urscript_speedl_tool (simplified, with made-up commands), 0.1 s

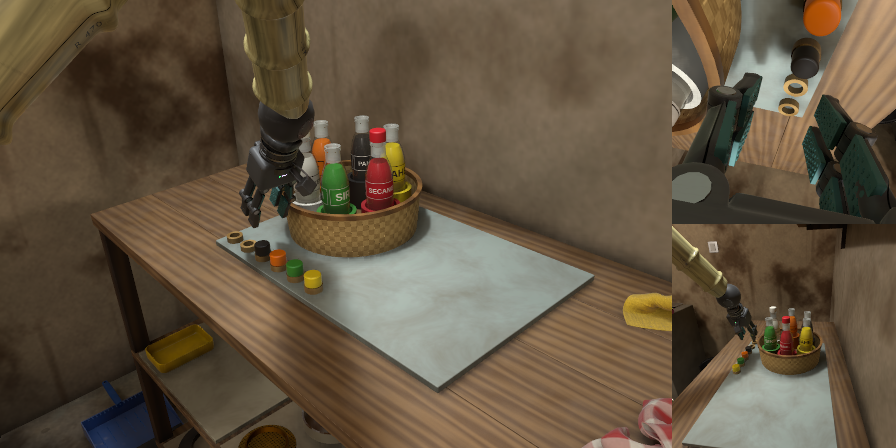R -159 463 1001, -29 87 41, -82 0 -57, 48. Camera 581, -3 45 89, 100 6 0

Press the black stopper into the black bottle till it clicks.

speedl(in_tool([0.058, 0.041, 0.118, 0.00, 0.00, 0.00]), a=5)
rq_move(146)
